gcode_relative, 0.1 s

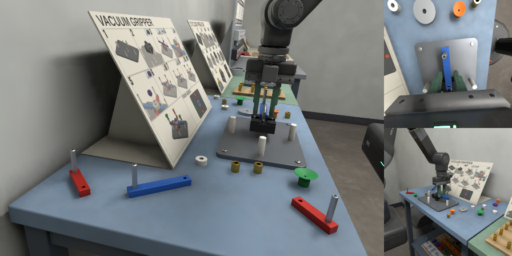R 448 27 64, 0 0 -100, -100 -7 0, 28. Camera 426 703 257, 27 -89 -36, -95 -31 5

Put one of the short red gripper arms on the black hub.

G91 G1 X0.4 Y0.6 Z8.4 A0.0 B0.1 C0.3 S28.2
